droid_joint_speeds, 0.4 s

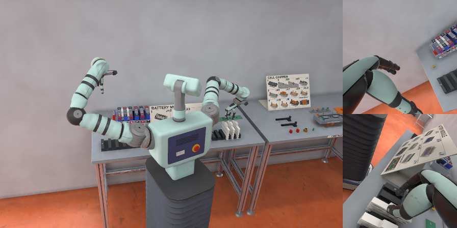R joints 100 54 133 78 24 119 -22, 249 -583 171, -22 1 -97, 42 90 -9, 14, tips 13 21 105, 13 58 105, 5 36 62. L joints 110 92 -56 107 140 -119 84, 399 298 527, 1 0 -100, -100 0 -1, 81, tips 13 10 103, 18 -89 104, 3 -90 105. Torso joints 317. Base. Camera -1090 695 1287, 74 -43 -52, -49 -87 4

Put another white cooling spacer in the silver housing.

[-0.10, 0.14, 0.31, -0.15, 0.11, -0.09, -0.34, 0.83, 0.000, 0.000, 0.000, 0.000, 0.000, 0.000, 0.000, 0.000, 0.000, 0.00, 0.00, 0.00, 0.00, 0.00, 0.00, 0.00, 0.00, 0.000, 0.000, 0.000, 0.000, 0.000, 0.000, 0.000, 0.000, 0.000, 0.001, 0.000, 0.000, 0.000]
